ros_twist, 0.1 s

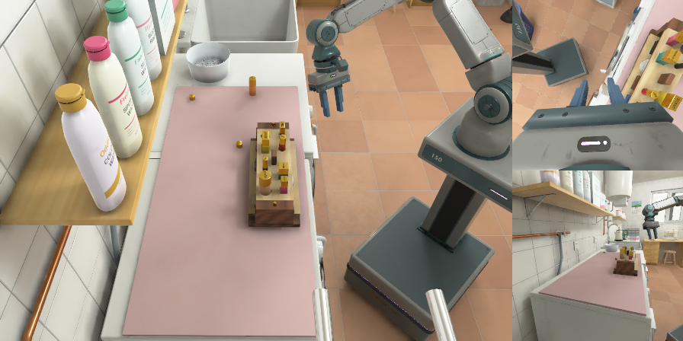R 373 -337 224, 10 41 -91, 97 -26 -1, 36. Base. Camera 1191 211 1038, -45 -49 -75, -73 69 -1

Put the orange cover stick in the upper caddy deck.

twist: {linear: {x: 0.000, y: 0.000, z: 0.000}, angular: {x: 0.00, y: 0.00, z: 0.00}}
gripper: {position: 0.036}
cmd_vel: {linear: {x: -0.220, y: 0.005}, angular: {z: -0.56}}
